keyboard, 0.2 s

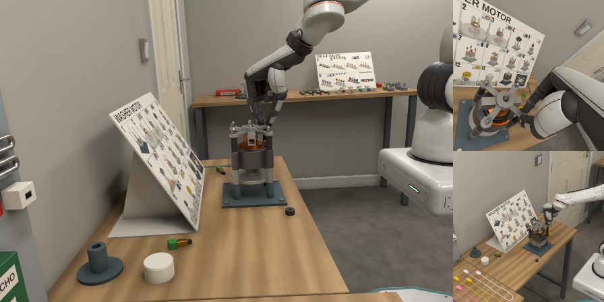R 90 170 917, -5 100 4, -79 -7 61, 0, tips 21 51 175, 23 76 177, 9 62 92, -14 59 81, -31 59 73. Base. Camera 1165, -2 27 96, 100 6 0

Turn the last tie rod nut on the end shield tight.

> d1 e5 middle 0 1 -1 ring -1 1 0 little 0 1 -1
